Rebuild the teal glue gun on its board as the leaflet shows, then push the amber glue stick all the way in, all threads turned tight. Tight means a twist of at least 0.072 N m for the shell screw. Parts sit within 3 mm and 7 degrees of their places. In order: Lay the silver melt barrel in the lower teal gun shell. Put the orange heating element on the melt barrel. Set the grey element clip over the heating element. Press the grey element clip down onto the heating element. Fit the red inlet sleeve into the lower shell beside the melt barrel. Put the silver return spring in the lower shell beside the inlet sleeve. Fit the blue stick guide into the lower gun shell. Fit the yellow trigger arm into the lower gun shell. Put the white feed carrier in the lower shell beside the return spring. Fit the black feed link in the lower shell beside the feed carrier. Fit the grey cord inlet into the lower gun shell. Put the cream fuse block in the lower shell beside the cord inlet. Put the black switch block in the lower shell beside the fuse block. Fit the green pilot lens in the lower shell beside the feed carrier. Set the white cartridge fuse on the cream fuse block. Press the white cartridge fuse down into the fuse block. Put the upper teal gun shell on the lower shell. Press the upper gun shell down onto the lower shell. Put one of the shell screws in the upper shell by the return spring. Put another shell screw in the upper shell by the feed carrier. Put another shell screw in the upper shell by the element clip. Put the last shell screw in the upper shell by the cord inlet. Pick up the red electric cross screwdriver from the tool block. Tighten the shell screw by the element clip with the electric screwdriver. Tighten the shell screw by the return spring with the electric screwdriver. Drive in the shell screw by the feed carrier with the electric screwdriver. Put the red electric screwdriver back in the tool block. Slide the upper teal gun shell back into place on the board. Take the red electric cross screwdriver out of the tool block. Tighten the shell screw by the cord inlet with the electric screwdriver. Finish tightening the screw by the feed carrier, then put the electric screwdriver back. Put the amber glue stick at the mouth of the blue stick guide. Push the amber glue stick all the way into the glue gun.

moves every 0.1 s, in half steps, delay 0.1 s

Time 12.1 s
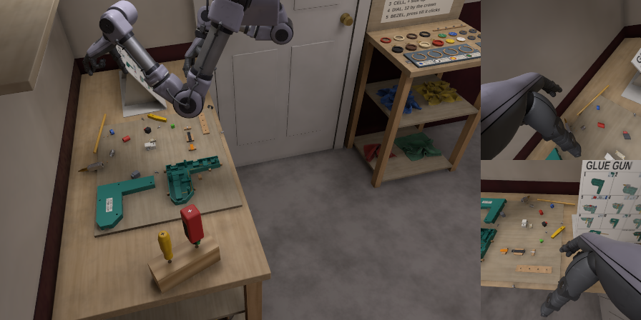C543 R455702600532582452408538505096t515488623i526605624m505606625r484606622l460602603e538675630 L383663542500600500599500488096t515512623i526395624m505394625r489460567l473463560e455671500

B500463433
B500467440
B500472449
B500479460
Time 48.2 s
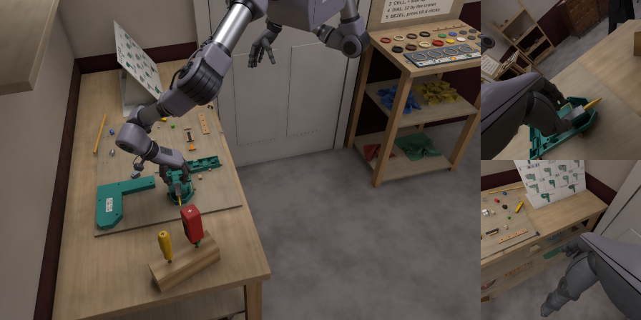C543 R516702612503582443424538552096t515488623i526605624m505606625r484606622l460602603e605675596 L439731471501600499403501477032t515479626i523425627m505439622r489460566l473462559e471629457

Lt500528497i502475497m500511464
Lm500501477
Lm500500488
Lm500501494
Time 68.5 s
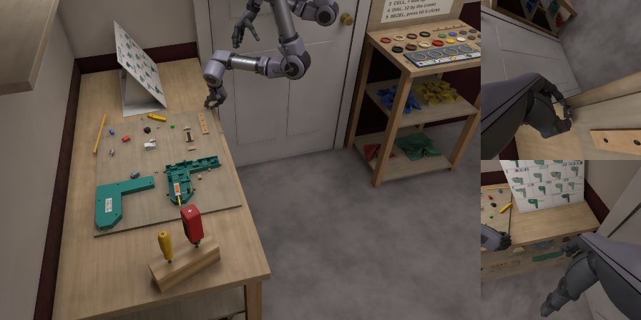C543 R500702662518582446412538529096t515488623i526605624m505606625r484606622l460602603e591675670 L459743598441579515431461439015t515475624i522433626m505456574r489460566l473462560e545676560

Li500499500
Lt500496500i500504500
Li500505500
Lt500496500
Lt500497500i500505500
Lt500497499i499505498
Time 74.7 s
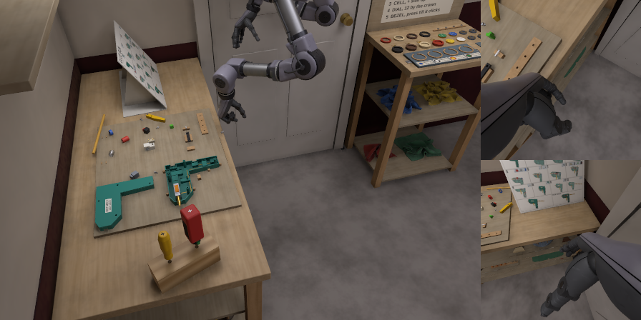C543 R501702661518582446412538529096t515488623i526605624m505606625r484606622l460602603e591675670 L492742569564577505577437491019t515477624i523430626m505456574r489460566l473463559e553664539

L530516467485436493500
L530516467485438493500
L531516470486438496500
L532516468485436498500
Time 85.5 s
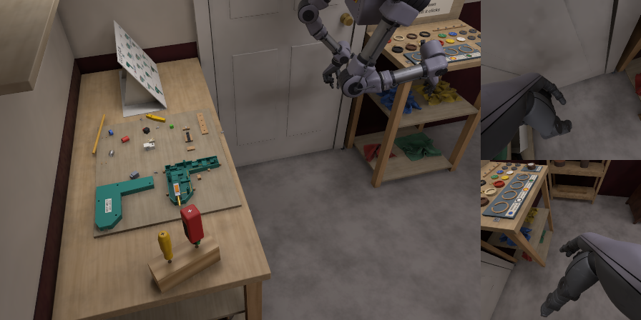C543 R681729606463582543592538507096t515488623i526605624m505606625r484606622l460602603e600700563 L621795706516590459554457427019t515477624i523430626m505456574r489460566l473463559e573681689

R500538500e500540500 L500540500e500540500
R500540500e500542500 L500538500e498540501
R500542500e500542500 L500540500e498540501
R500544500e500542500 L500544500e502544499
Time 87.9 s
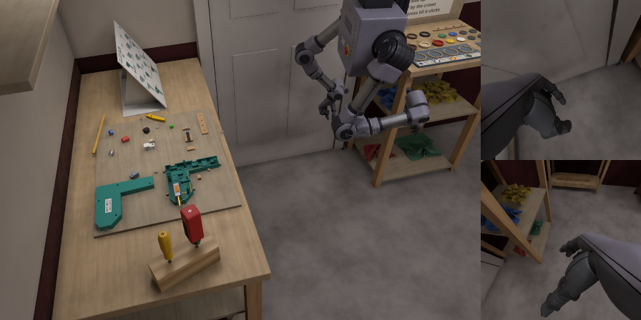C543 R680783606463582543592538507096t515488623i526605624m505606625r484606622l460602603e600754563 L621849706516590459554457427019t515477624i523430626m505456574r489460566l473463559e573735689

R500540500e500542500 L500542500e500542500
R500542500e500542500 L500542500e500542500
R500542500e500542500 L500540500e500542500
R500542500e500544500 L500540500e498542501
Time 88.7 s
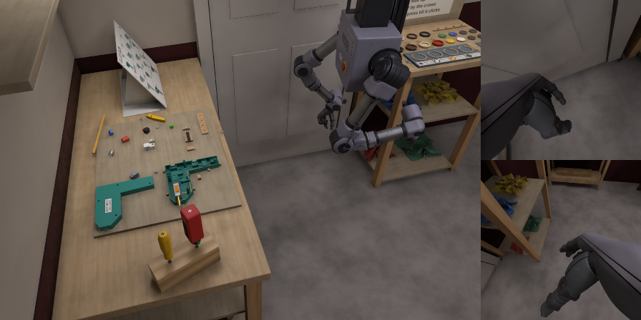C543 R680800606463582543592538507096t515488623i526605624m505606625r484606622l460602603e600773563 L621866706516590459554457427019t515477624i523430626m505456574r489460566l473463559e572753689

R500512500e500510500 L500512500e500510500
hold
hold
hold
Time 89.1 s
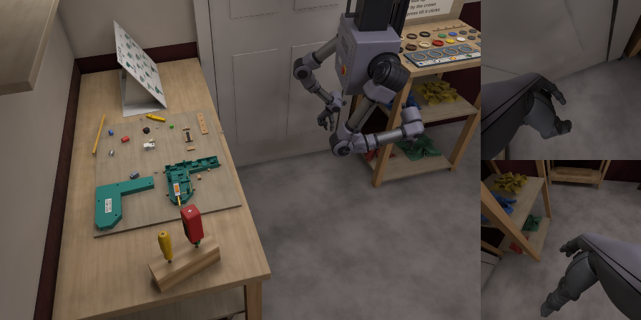C543 R680802606463582543592538507096t515488623i526605624m505606625r484606622l460602603e600775563 L621868706516590459554457427019t515477624i523430626m505456574r489460566l473463559e572755689

R500504500 L500504500
R500510500e500508500 L500510500e500508500
R500518500e500518500 L500518500e500518500
R500526500e500528500 L500526500e500526500
R500532500e500534500 L500532500e500532500
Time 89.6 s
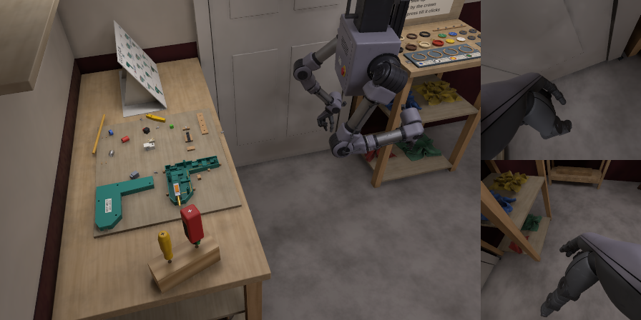C543 R680804606463582543592538507096t515488623i526605624m505606625r484606622l460602603e600777563 L621870706516590459554457427019t515477624i523430626m505456574r489460566l473463559e572757689

R500540500e500538500 L500540500e500540500
R500546500e497540500 L500546500e502544499
R500554500e496540501 L500554500e506550498
R500546500e497540500 L500548500e504544499
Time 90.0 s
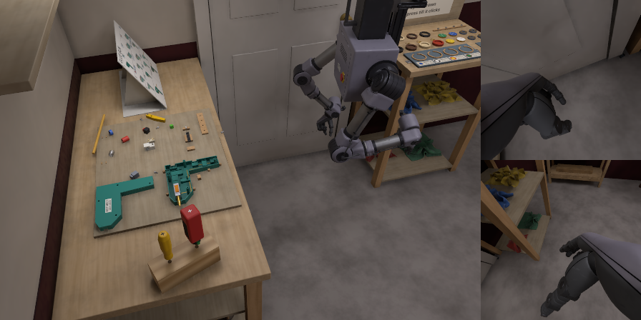C543 R680813606463582543592538507096t515488623i526605624m505606625r484606622l460602603e600785563 L621879706516590459554457427019t515477624i523430626m505456574r489460566l473463559e572765689

R500542500e500542500 L500542500e500542500
R500542500e500542500 L500540500e500542500
R500544500e500542500 L500544500e500544500
R500544500e500542500 L500544500e502544499
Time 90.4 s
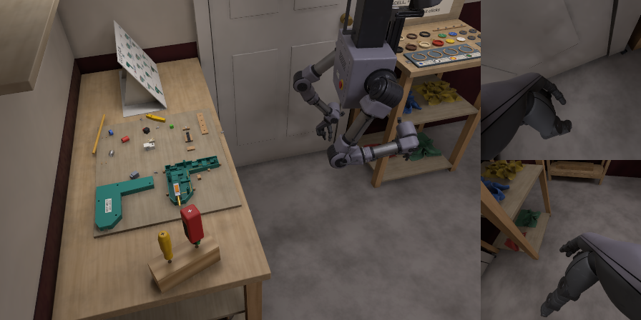C543 R681823606463582543592538507096t515488623i526605624m505606625r484606622l460602603e600794563 L621889706516590459554457427019t515477624i523430626m505456574r489460566l473463559e573775689

R500540500e500542500 L500540500e500542500
R500542500e500542500 L500542500e500542500
R500540500e500542500 L500540500e500542500
R500542500e500542500 L500542500e500542500
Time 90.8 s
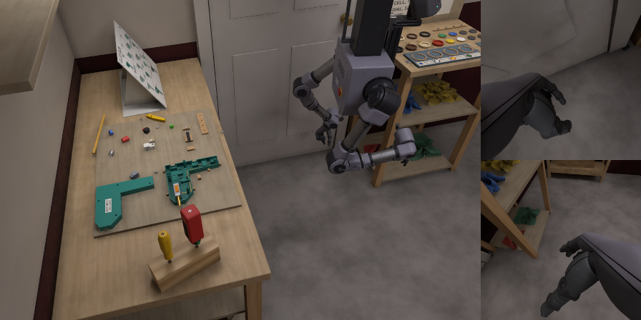C543 R680832606463582543592538507096t515488623i526605624m505606625r484606622l460602603e600803563 L621898706516590459554457427019t515477624i523430626m505456574r489460566l473463559e573784689

R500540500e500542500 L500542500e500542500
R500542500e500544500 L500540500e498542501
R500542500e500544500 L500542500e500542500
R500546500e500542500 L500546500e503544500
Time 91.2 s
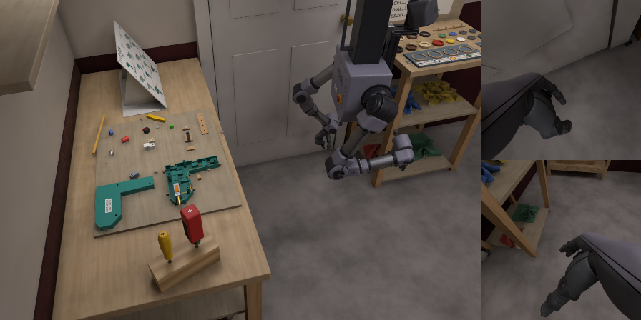C543 R680841606463582543592538507096t515488623i526605624m505606625r484606622l460602603e600812563 L621907706516590459554457427019t515477624i523430626m505456574r489460566l473463559e573793689

R500544500e500542500 L501544502e502544499
R500540500e500542500 L500540500e498540501
R500540500e500542500 L500540500e498540501
R500542500e500542500 L500542500e500542500
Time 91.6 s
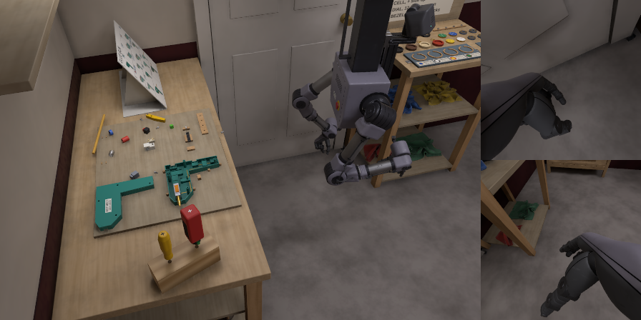C543 R680850606463582543592538507096t515488623i526605624m505606625r484606622l460602603e600821563 L621916706516590459554457427019t515477624i523430626m505456574r489460566l473463559e573802689

R500542500e500542500 L500542500e500542500
R500540500e500542500 L500540500e500540500
R500540500e500542500 L500540500e500542500
R500542500e500542500 L500542500e500542500
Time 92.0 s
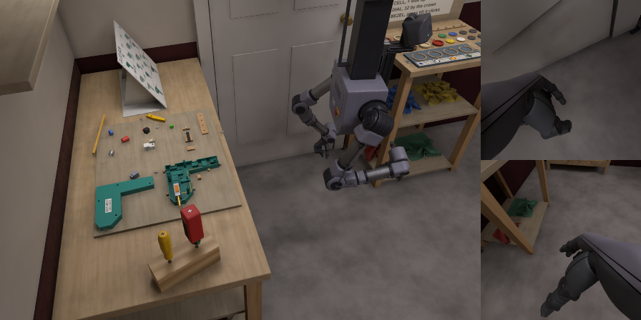C543 R680859606463582543592538507096t515488623i526605624m505606625r484606622l460602603e600830563 L621925706516590459554457427019t515477624i523430626m505456574r489460566l473463559e573811689

R500542500e500542500 L500542500e500542500
R500542500e500542500 L500542500e500542500
R500540500e500542500 L500540500e500542500
R500542500e500542500 L500542500e500542500
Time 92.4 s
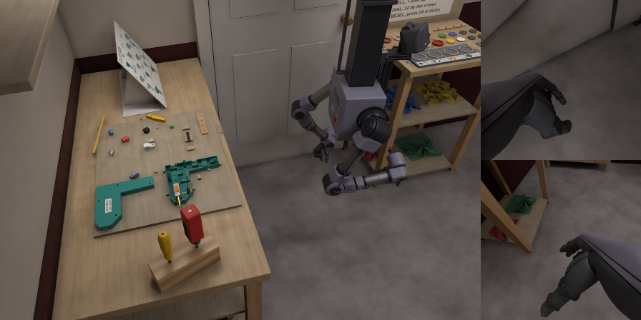C543 R680868606463582543592538507096t515488623i526605624m505606625r484606622l460602603e600839563 L621934706516590459554457427019t515477624i523430626m505456574r489460566l473463559e573820689

R500540500e502542499 L500540500e498540501
R500532500e503542500 L500532500e496536501
R500524500e504538499 L500524500e494530502
R500518500e503524500 L500518500e497520502
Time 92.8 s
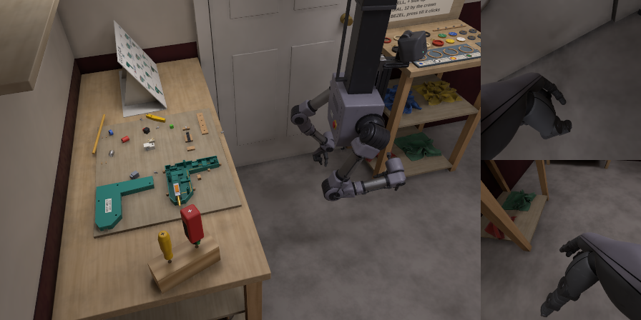C543 R680876606463582543592538507096t515488623i526605624m505606625r484606622l460602603e600848563 L621942706516590459554457427019t515477624i523430626m505456574r489460566l473463559e572829689

Re500510500
hold
hold
L519486516511512502500
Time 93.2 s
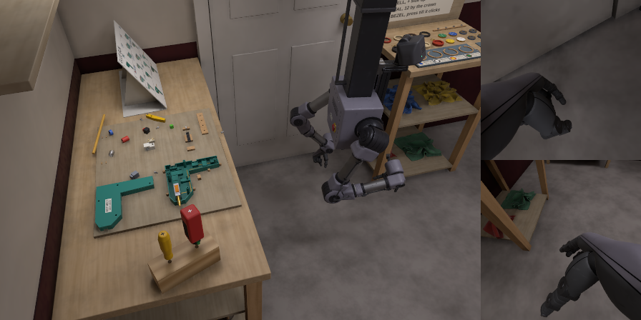C543 R680878606463582543592538507096t515488623i526605624m505606625r484606622l460602603e600852563 L621944706516590459554457427019t515477624i523430626m505456574r489460566l473463559e572832689

L540472536525526504500
L556474548533534506500
L564484553539538507500
L568492555542542507500
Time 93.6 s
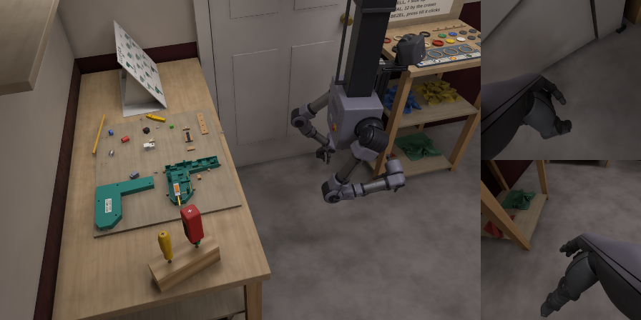C543 R680878606463582543592538507096t515488623i526605624m505606625r484606622l460602603e600852563 L628940713508595471542471414019t515477624i523430626m505456574r489460566l473463559e574834689

L565498554542542507500
L562502554542542507500
L561506555542542507500
L562512557541542506500
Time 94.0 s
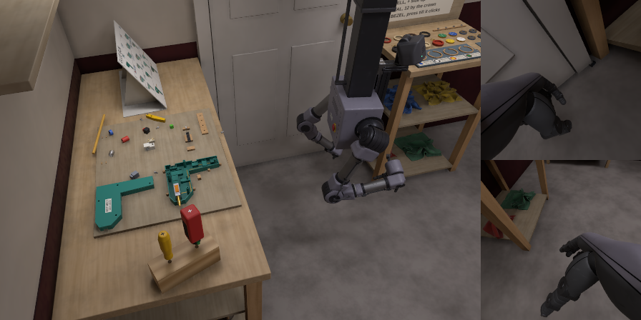C543 R680878606463582543592538507096t515488623i526605624m505606625r484606622l460602603e600852563 L641939726498600501513501401019t515477624i523430626m505456574r489460566l473463559e583841687

L562518557541542506500
L553526548535536505500
L541530537527528503500
L521522519514516502500
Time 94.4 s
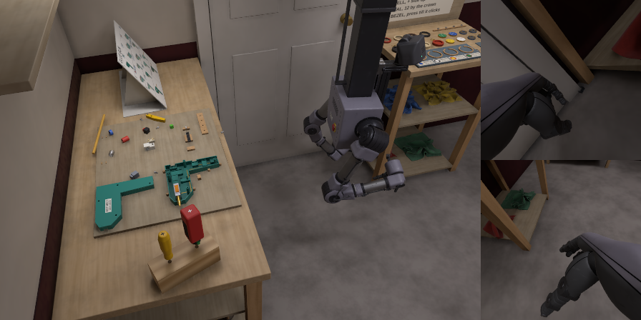C543 R680878606463582543592538507096t515488623i526605624m505606625r484606622l460602603e600852563 L654943739497595530483529406019t515477624i523430626m505456574r489460566l473463559e594848690

L506510505506506501500
hold
hold
hold
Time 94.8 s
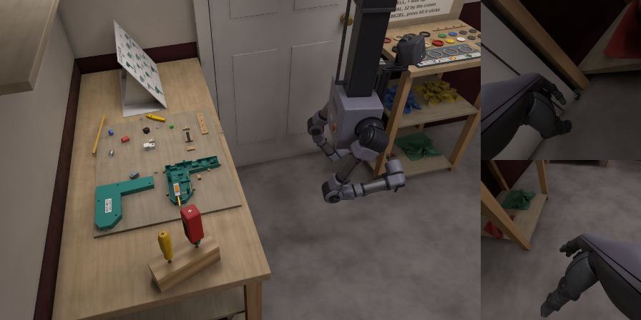C543 R680878606463582543592538507096t515488623i526605624m505606625r484606622l460602603e600852563 L657945742499593537476536410019t515477624i523430626m505456574r489460566l473463559e598850691

hold
Lt504498501i500496500m500500501
Lt528484498i502477500m500499516r500501506l500500502
Lt547465485i505455492m500474544r500492533l500500515
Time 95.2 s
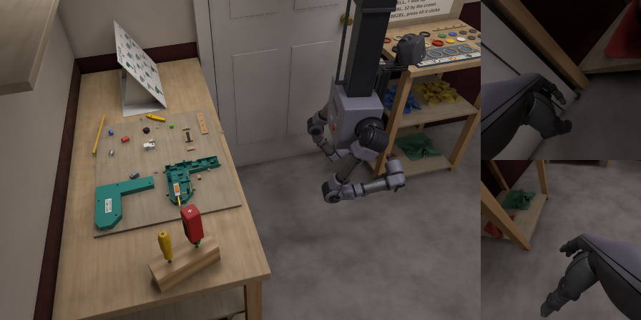C543 R680879606463582543592538507096t515488623i526605624m505606625r484606622l460602603e600852563 L657945742499593537476535410019t516477624i523429626m505456575r489460566l473463559e598850691

Lt545447468i506439475m500422543r497450553l496475541
Lt518441458m500402513r492406530l486432534
Lt492453465m500421481r491407494l484423510
Lt485474481i501492492r495446476l488444484
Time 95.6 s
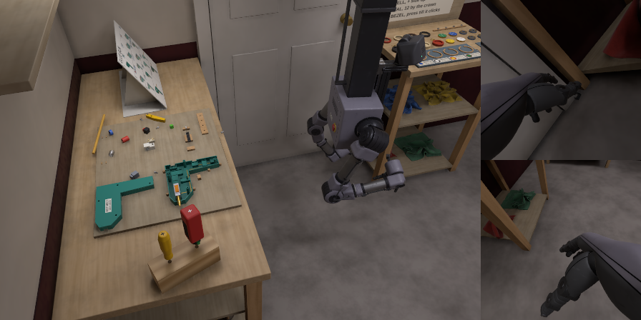C543 R680879606463582543592538507096t515488623i526605624m505606625r484606622l460602603e600852563 L657945742499593537476535410033t572423594i529366607m505383625r485410622l468435603e598850691

Lt491493496i500497497m500491491l495478485
Lt496503505i499506506m500522515r501506505l499495496
Lt493511513i498514512m500580518r505554522l504517512
Lt486517515i497526518m500605478r509597498l513562512
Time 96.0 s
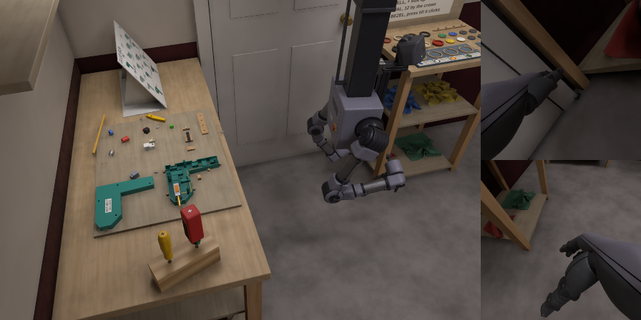C543 R680879606463582543592538507096t515488623i526605624m505606625r484606622l460602603e600852563 L657945742499593537476535410027t557400578i530361602m505355610r480358601l456380588e598850691

Lt479518513i498520513m500577441r507588455l516580478
Lr503546443l511558455
Lt490507502i499507503
Lm500500494
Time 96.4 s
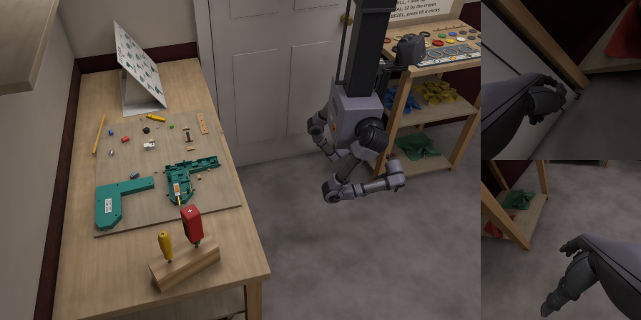C543 R680879606463582543592538507096t515488623i526605624m505606625r484606622l460602603e600852563 L657945742499593537476535410000t537419594i527386619m505460570r489463573l473463574e598850691

Lt498502500r500499494l500500494
L502510506l500499496
L507526517l500499497
L513538525
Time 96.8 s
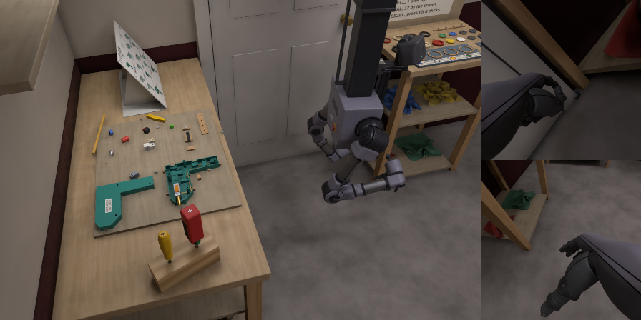C543 R680879606463582543592538507096t515488623i526605624m505606625r484606622l460602603e600852563 L657946742499593537476535410000t533422595i526390621m505460564r489462560l473465556e599850691

L517542527
L516542526
L513544525
L508534519
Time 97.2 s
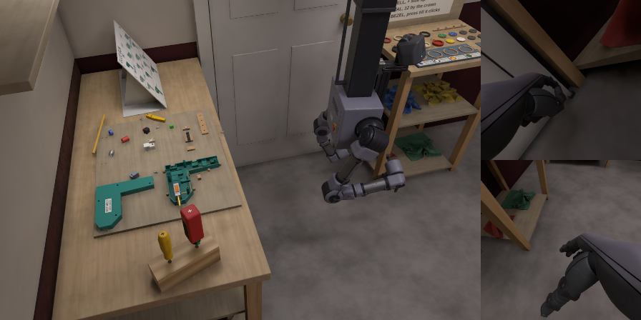C543 R681879606463582543592538507096t515488623i526605624m505606625r484606622l460602603e600852563 L660955748499593537476536410000t533422595i526390621m505460564r489462559l473464555e609854693

L504516509
hold
hold
hold
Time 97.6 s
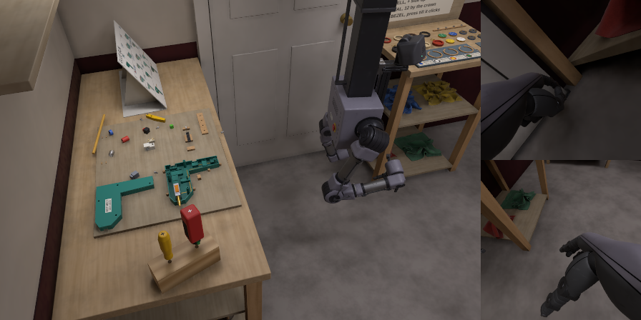C543 R681879606463582543592538507096t515488623i526605624m505606625r484606622l460602603e600852563 L661959750499593537476535410000t533422595i526390621m505460564r489462559l473464555e616856695

hold
L502510506
L501520509
L503524510
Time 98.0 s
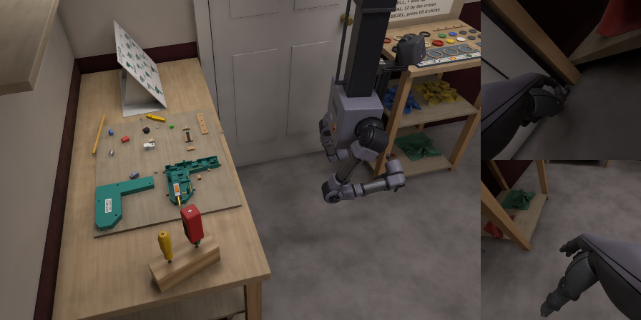C543 R680879606463582543592538507096t515488623i526605624m505606625r484606622l460602603e600852563 L661960751499593537476535410000t533422595i526390621m505460564r489462559l473464555e618856695

L501524509
L501514504
hold
hold
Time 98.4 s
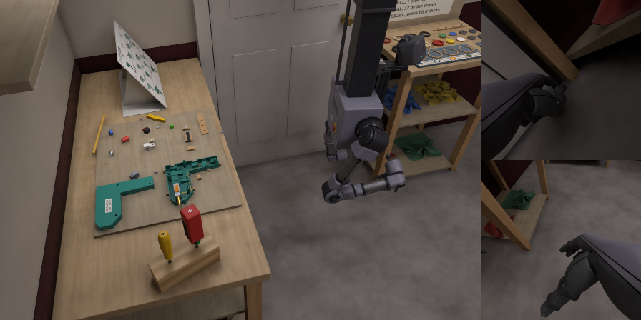C543 R681879606463582543592538507096t515488623i526605624m505606625r484606622l460602603e600852563 L661964753499593537476536410000t533422595i526390621m505460564r489462559l473464555e626857696

hold
hold
hold
L501504502
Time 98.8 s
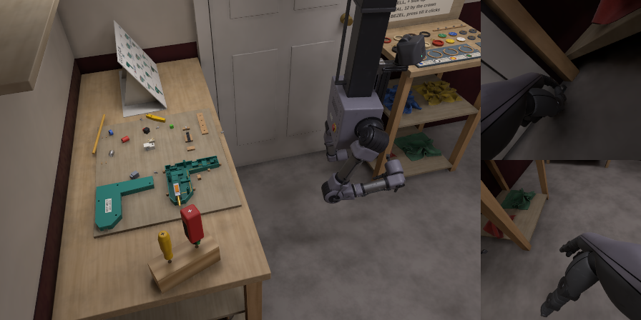C543 R680879606463582543592538507096t515488623i526605624m505606625r484606622l460602603e600852563 L661965752499593537476535410000t533422595i526390621m505460564r489462559l473464555e626857696

L500506500
L500506500
L502508499
L500508500
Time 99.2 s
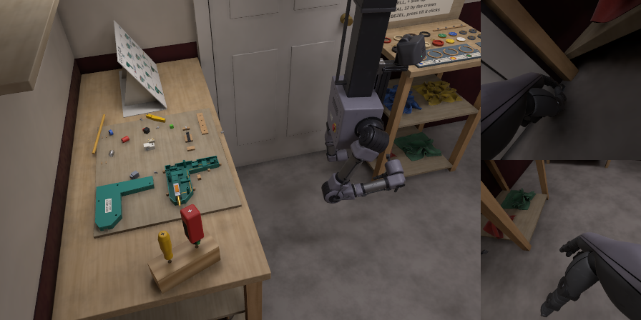C543 R680879606463582543592538507096t515488623i526605624m505606625r484606622l460602603e600852563 L661966752499593537476535410000t533422595i526390621m505460564r489462559l473464555e628857696

L500506500
L500506500
L500508500
L501508502i500501501
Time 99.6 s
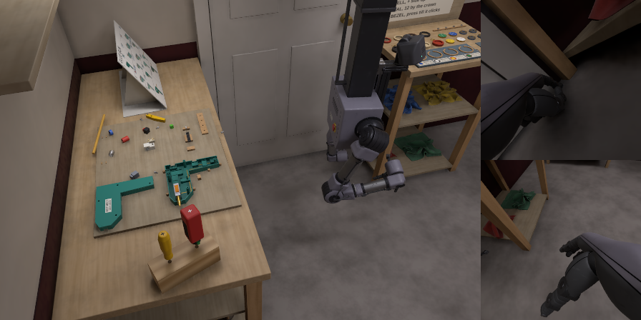C543 R680879606463582543592538507096t515488623i526605624m505606625r484606622l460602603e600852563 L661967752499593537476536410000t533422595i526390621m505460564r489462559l473464555e633857696

L500500500
L497496500
hold
hold
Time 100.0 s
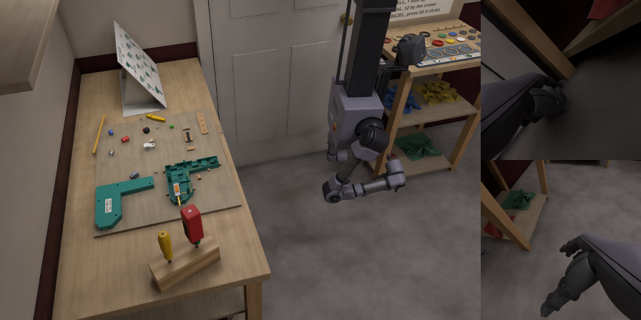C543 R681879606463582543592538507096t515488623i526605624m505606625r484606622l460602603e600852563 L662967753499593537476536410000t533422595i526390621m505460564r489462559l473464555e634857696

hold
hold
L494500495
L482500485
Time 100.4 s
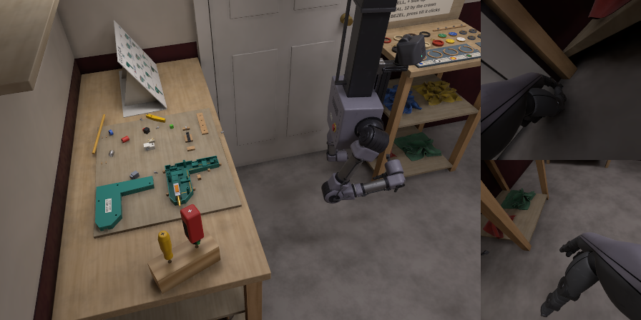C543 R681879606463582543592538507096t515488623i526605624m505606625r484606622l460602603e600852563 L661967753499593537476536410000t533422595i526390621m505460564r489462559l473464555e633857696

L474502474
L471502466
L472500461
L474500460i500502501
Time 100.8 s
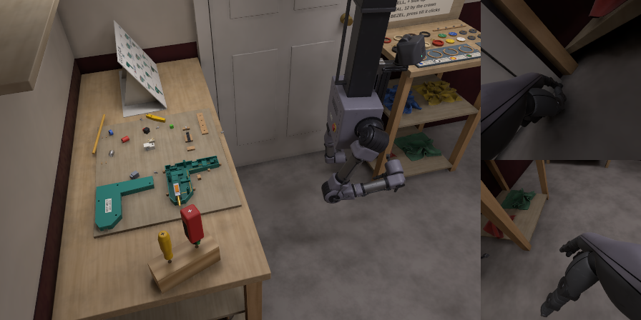C543 R680879606463582543592538507096t515488623i526605624m505606625r484606622l460602603e600852563 L657967748499593537476535410000t533422595i527389621m505460564r489462559l473464555e627857694

L472500461
L472500464
L473502462
L473500462
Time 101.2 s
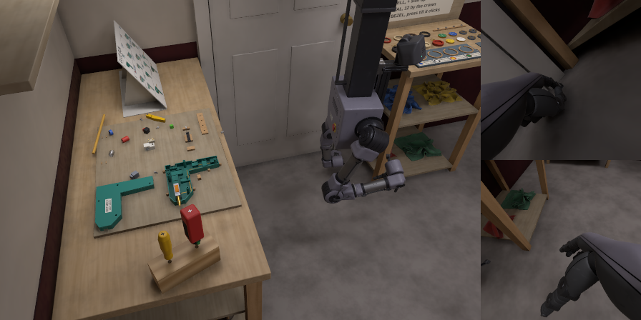C543 R680879606463582543592538507096t515488623i526605624m505606625r484606622l460602603e600852563 L651967740499593537476535410000t533422595i526390621m505460564r489462559l473464555e619857689

L473500462
L475500464
L485502479
L496502491
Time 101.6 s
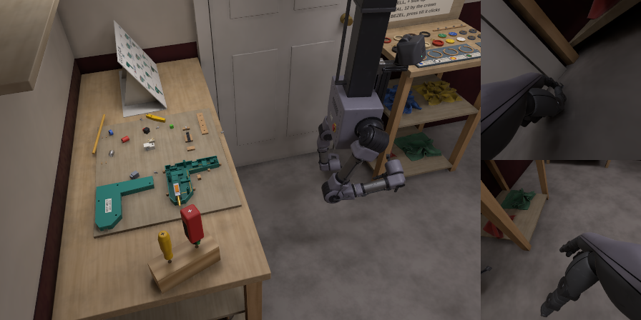C543 R680879606463582543592538507096t515488623i526605624m505606625r484606622l460602603e600852563 L645967732499593537476536410000t533422595i526390622m505460564r489462559l473464555e614856685

hold
Li500502500
hold
L500500500
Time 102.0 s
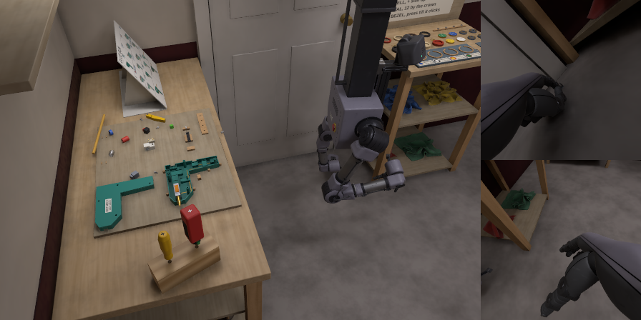C543 R680879606463582543592538507096t515488623i526605624m505606625r484606622l460602603e600852563 L645967731499593537476536410000t533422595i526391621m505460564r489462559l473464555e614856684

L500492500
L501478502
L499470498i500499500
L493470493
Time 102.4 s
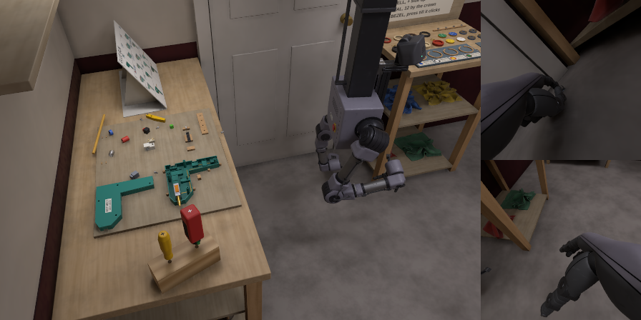C543 R681879606463582543592538507096t515488623i526605624m505606625r484606622l460602603e600852563 L645964731499593537476535410000t533422595i526391621m505460564r489462559l473464555e610856684

L491472487
L491470484
L494478487
L495490493
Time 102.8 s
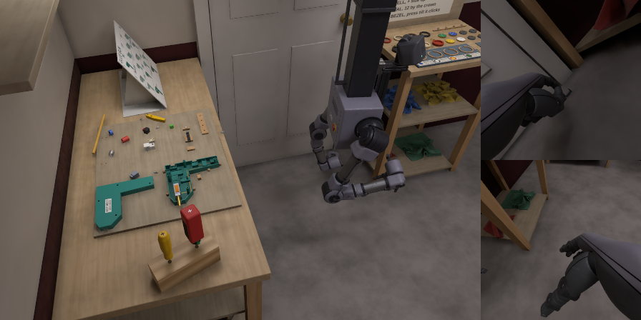C543 R680879606463582543592538507096t515488623i526605624m505606625r484606622l460602603e600852563 L643958728499593537476535409000t533422595i526390621m505460564r489462559l473464555e601852683

hold
hold
hold
L508486511506516513500
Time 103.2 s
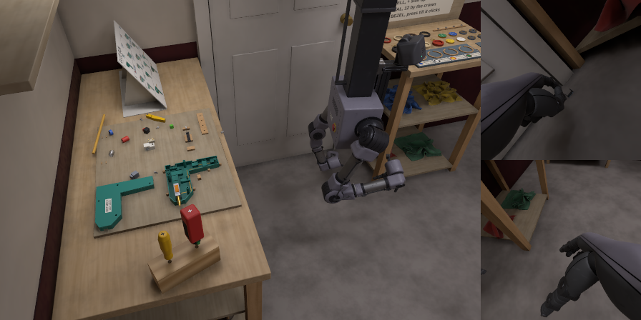C543 R680879606463582543592538507096t515488623i526605624m505606625r484606622l460602603e600852563 L643957728499593537476535410000t533422595i526390621m505460564r489462559l473464555e599851682

L516472523515532524500
L516474530518538529500
L517482534518542532500
L519486533519544533500
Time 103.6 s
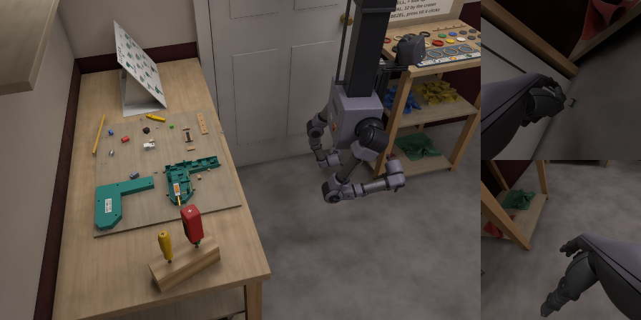C543 R680879606463582543592538507096t515488623i526605624m505606625r484606622l460602603e600852563 L646952733492588547450537422000t533422595i526390621m505460564r489462559l473464555e597850685

L519490531519544533500
L518494529519544533500
L516498530518542532500
L516508533518542532500
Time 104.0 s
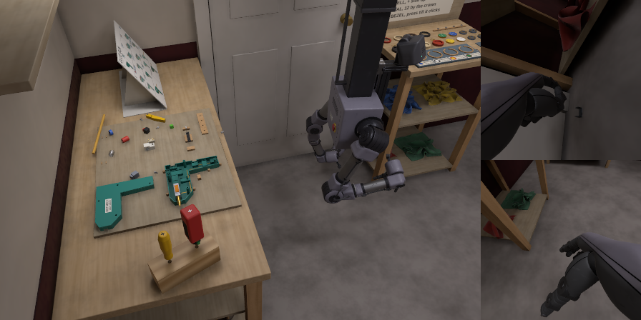C543 R680879606463582543592538507096t515488623i526605624m505606625r484606622l460602603e600852563 L649950740489578562420530448000t533422595i526390621m505460564r489462559l473464555e596849692

L514514530517538527500
L510510517510524517500
L503506505
hold
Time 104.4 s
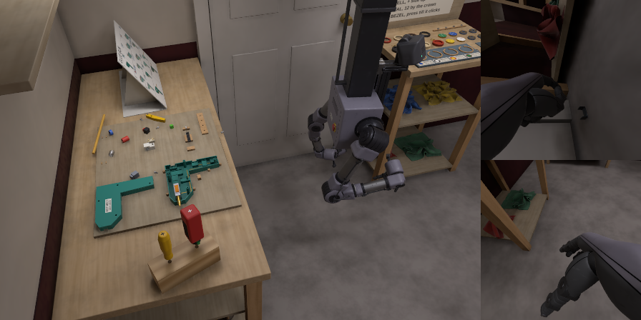C543 R681879606463582543592538507096t515488623i526605624m505606625r484606622l460602603e600852563 L652952746491570571406519470000t533422595i526390621m505460564r489462559l473464555e600849698

hold
hold
hold
Lt500501502
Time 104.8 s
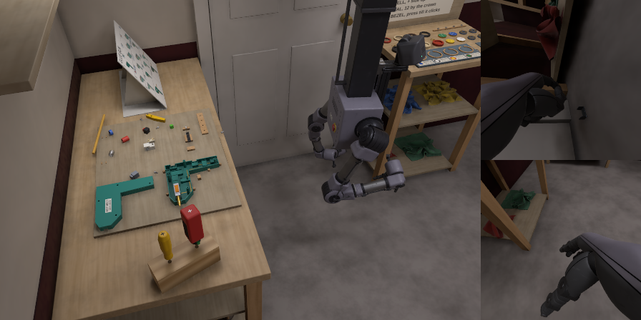C543 R680879606463582543592538507096t515488623i526605624m505606625r484606622l460602603e600852563 L652952745491570571407519470000t533422595i526390621m505460564r489462559l473464555e600849698

Lt499516516i500501501m500499501
Lt494543530i500503503m500499505r500500502l500500501
Lt488570527i499504503m500499506r500499504l500499502
Lt484572511i499504502m500498507r500499505l500499504
